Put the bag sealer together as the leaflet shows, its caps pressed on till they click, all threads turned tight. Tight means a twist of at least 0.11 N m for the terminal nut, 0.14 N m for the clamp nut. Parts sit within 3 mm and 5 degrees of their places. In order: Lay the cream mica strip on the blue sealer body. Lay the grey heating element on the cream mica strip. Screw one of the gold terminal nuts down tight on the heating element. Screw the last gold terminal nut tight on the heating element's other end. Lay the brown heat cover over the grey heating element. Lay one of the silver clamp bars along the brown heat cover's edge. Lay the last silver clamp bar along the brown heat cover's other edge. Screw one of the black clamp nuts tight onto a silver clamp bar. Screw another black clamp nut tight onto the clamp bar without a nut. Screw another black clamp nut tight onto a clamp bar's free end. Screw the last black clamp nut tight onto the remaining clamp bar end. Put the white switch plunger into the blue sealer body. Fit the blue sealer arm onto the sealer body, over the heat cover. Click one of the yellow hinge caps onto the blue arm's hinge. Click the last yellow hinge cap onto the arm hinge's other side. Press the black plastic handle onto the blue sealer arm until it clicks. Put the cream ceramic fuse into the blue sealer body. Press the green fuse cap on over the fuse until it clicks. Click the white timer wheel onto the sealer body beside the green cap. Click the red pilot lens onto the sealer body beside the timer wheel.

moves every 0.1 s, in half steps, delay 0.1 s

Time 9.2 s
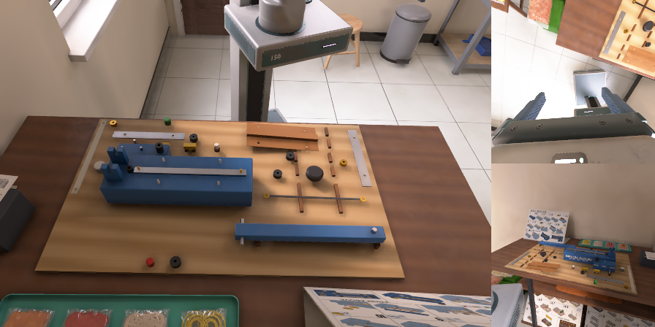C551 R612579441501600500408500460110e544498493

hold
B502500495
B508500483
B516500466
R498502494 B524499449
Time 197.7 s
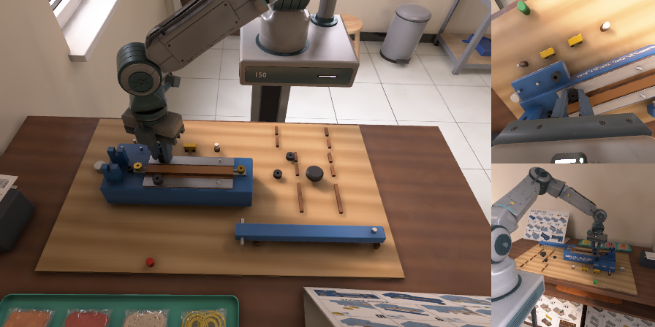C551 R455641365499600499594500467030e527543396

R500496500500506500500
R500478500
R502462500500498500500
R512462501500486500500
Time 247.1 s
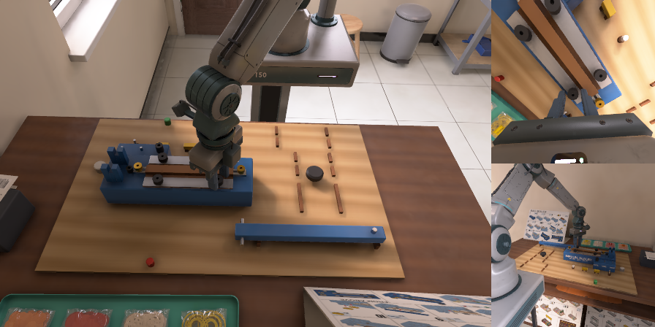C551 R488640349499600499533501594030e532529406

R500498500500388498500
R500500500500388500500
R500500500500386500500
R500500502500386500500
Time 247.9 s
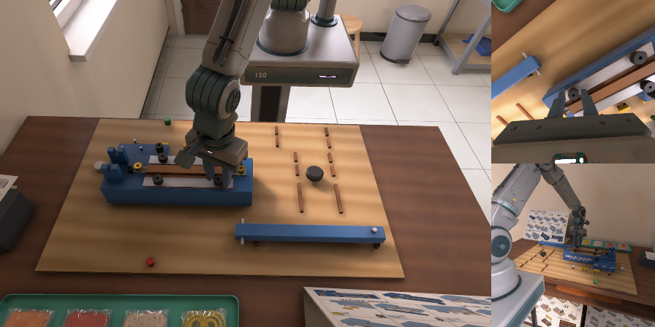C551 R488640350500600499403500525030e516525411

R500500500500388500500
R500500500500388500500
R500500500500386500500
R500500500500386500500
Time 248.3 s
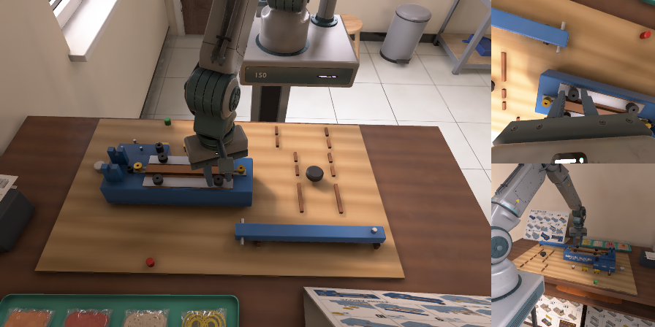C551 R488640349500600499416499446030e508524414

R500500500500386500500
R500500500500386500500
R500500500500386500500
R500500500500390500500
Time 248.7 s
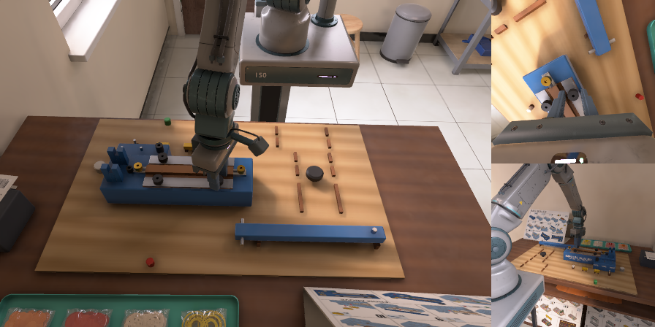C551 R488640349500600499484499401030e500525416

R500500500500408500500
R500500500500436500481
R500500500500486500500
R500500500500538500500
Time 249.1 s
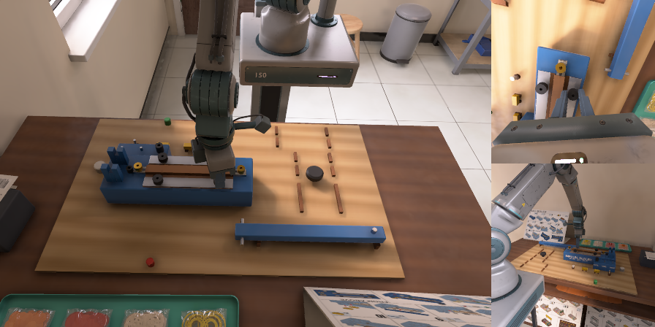C551 R488640350500600500528500404021e496525418

R500500500500580500500
R500500500500604500500
R500500500500612500500e543494486
R500500500500614500500
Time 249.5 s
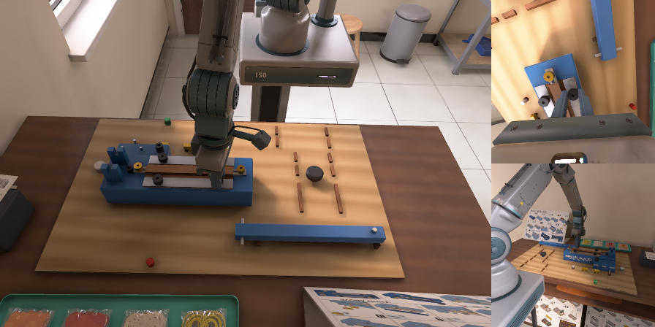C551 R488640349500600500462500408020e503524415

R500500500500614500500
R500500500500614500500
R500500500500614500500
R500500500500614500500
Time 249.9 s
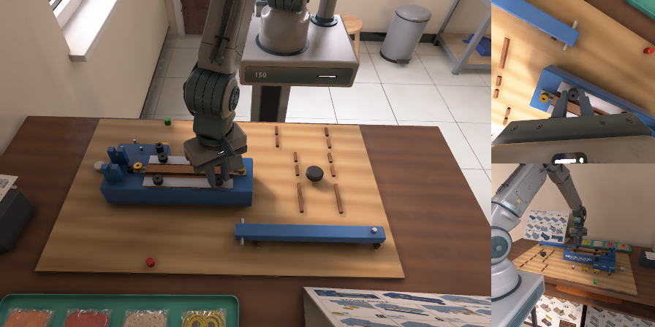C551 R488640349500600499406500466020e511524413

R500500500500612500500
R502500502500612500500
R502500502500614500500
R502500502502614500500
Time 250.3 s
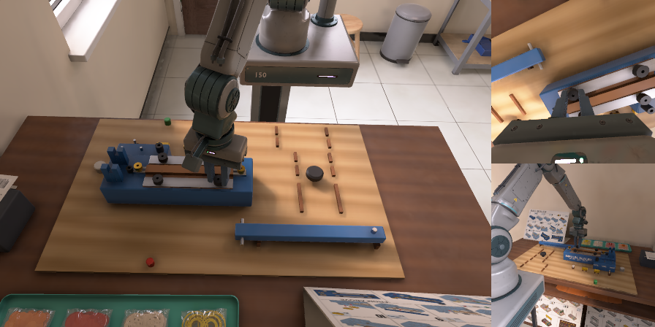C551 R487640349500600499411500546020e518525411

R502500500502614500500
R502500500500614500500
R502500500500614500500
R502500500500614500500
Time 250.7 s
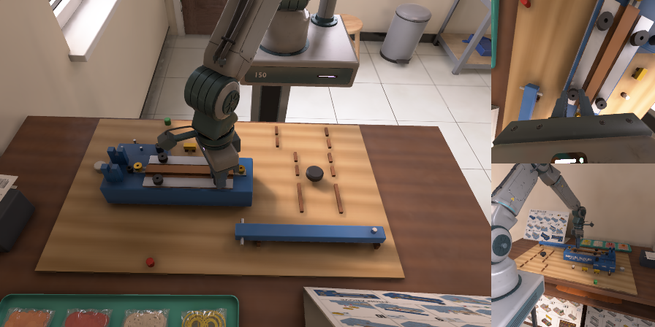C551 R487640349500600499474501597020e526527408

R502500500500614500500
R502500500500612500500e543520484
R502500500500612500500
R502500500500614500500
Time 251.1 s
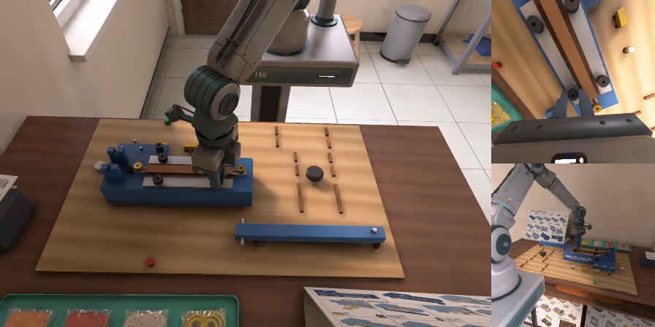C551 R488640349500600499553501584020e534531405

R502500500500614500500
R502500500500614500500
R502500500500614500500
R502500500500612500500
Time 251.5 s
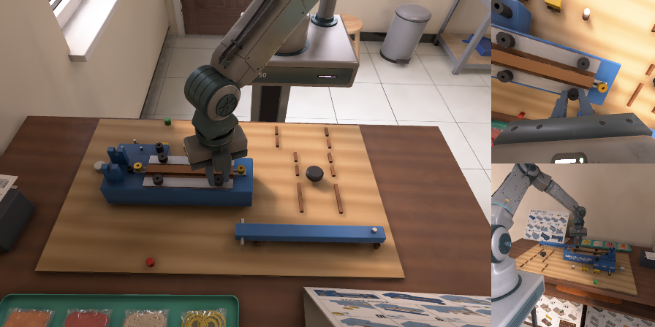C551 R488640350500600499599500517020e542536402

R502500500500600500500
R502500500500582500500
R500500500500548500500
R500500500500518500500
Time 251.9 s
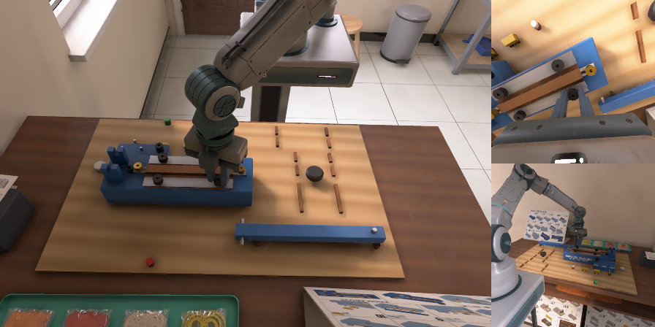C551 R488640350500600499592500460020e546539400

hold
hold
R502500500500466500510
R502500500500432500500e486488505
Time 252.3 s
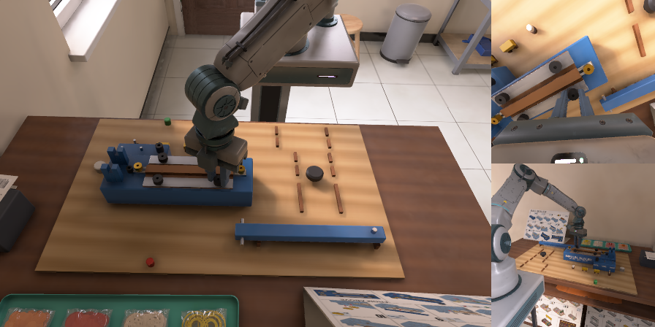C551 R488640349500600499594500467025e546539400

R500500500500406500500
R498500500500394500500
R498498500500388500500
R500500500500386500500
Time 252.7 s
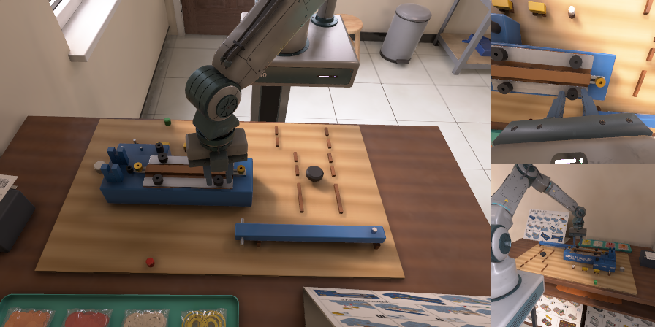C551 R488640349500600499592501539030e540534403

R500500500500386500500
R500500502500386500500
R500498502500386500500
R500500500500386500500
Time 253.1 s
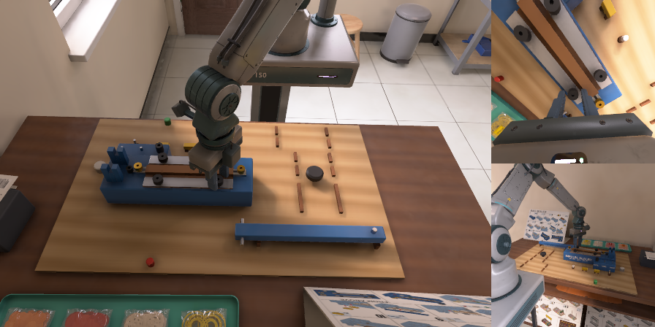C551 R488640350499600499533501594030e532529406

R500500500500386500500
R500500500500386500500
R500498500502386500500
R500500500502388500500e469492511
